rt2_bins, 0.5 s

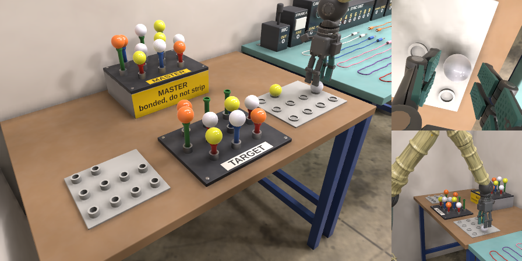R 551 -538 59, 0 0 -100, -29 -96 0, 54. Camera 257 476 514, 54 -63 -56, -78 -63 -4

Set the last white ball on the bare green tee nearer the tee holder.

0 128 127 104 128 128 128 133
